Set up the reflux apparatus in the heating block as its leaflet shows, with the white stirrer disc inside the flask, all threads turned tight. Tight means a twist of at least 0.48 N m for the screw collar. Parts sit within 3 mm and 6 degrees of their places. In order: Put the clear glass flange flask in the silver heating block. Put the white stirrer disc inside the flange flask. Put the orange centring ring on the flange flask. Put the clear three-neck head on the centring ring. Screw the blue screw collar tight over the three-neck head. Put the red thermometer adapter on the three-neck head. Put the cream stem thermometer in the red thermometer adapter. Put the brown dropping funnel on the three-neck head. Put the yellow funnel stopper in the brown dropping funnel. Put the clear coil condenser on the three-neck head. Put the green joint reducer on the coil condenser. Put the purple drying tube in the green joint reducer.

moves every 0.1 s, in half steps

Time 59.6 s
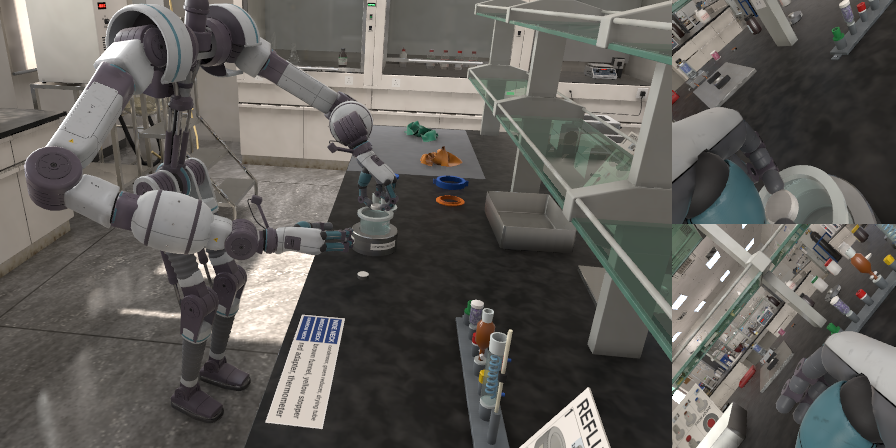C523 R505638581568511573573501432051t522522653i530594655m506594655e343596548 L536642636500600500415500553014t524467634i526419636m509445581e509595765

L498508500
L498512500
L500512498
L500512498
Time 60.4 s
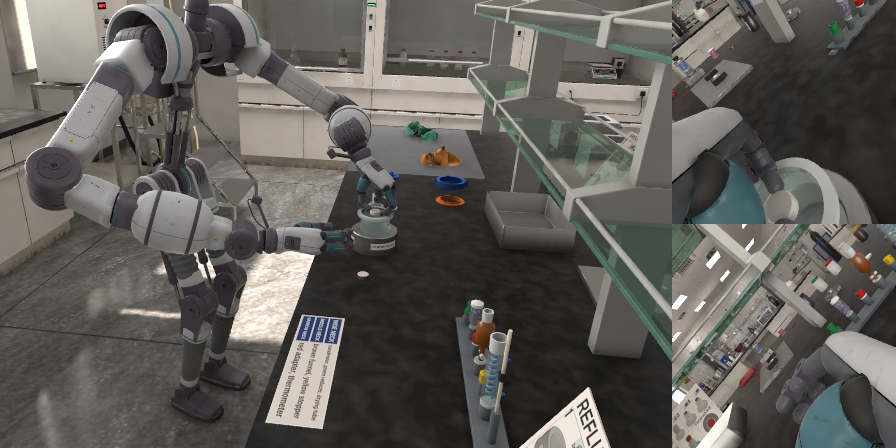C523 R505638581568511573573501432051t522522653i530594655m506594655e343596548 L535647635500600500415500553014t524467634i526420636m509445581e508597765

hold
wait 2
Lt500499499i500502499
L500500500t500501500i500499500
hold
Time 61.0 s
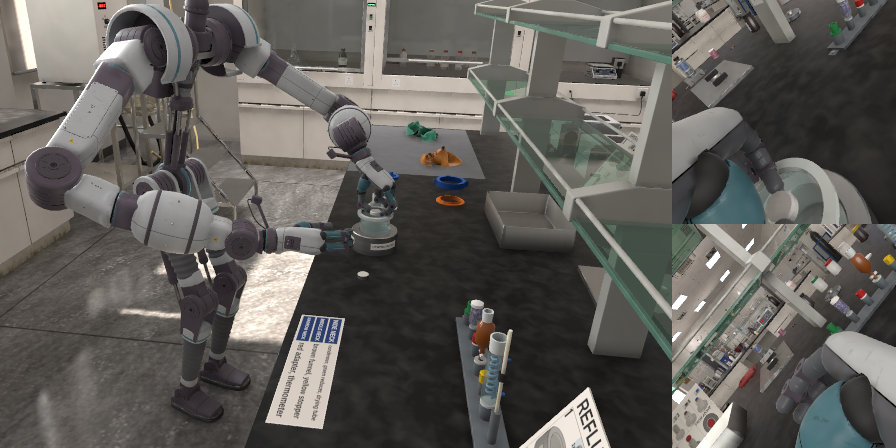C523 R505638581568511573573501432051t522522653i530594655m506594655e343596548 L535647635500600500415500553015t524467634i526419636m509445581e508598765

L500498500t500501500i500499500
L500490500t500501500i500499500
L503478504t500502500i500498500
L510462515t500505500i499494500m500501504e512476514
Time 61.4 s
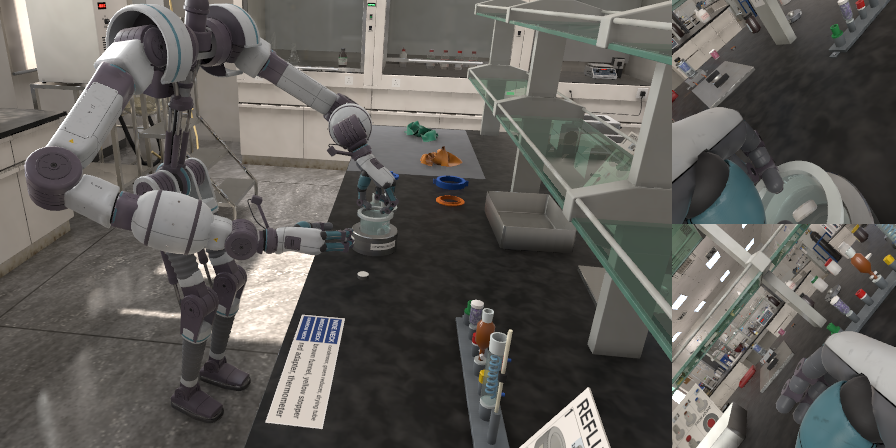C523 R505638581568511573573501432051t522522653i530594655m506594655e343596548 L536644636500600500415500553018t524469634i526417636m509445581e508597765

L521454533500498500500t500507500i499492500m500500507e512468531
L539458563500494500500t500504500m500501509e506466556
L555472587500490502500m500500507e497470575
L565490602500488502500e490472584
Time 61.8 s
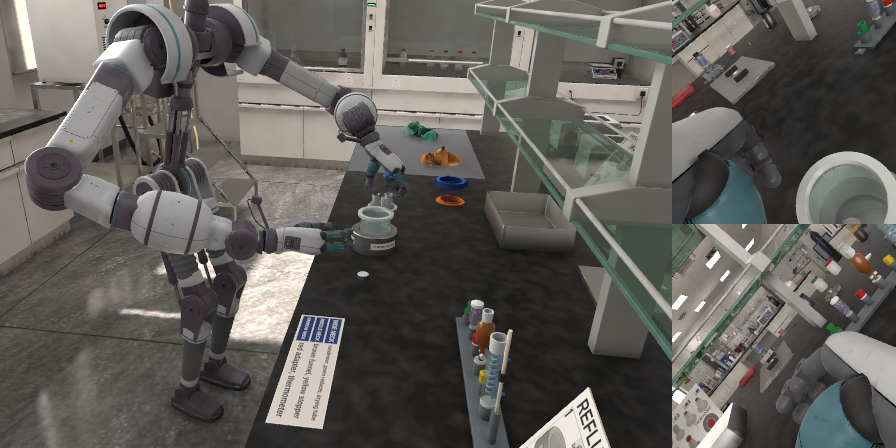C523 R505638581568511573573501432051t522522653i530594655m506594655e343596548 L544636649500600500413500549026t524474634i525409636m509446591e510591775

L570500605500486500500i500500499m500500502e484474585
L568508605500486500500e479476582
L567512603500488500500e479476578
L565516604500488500500e476476574
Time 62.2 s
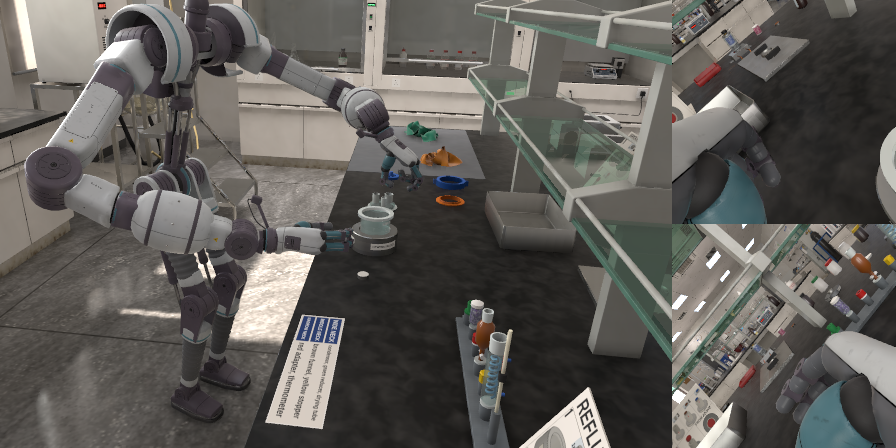C523 R505638581568512573573501432051t522522653i530594655m506594655e343596548 L558638670500600500409500541026t524474634i525410635m509446592e506586792

L567518603500490500500e476476570
L567516603500490500500e475474566
L568522605500492500500e476474560
L565522604500492500500e476476556
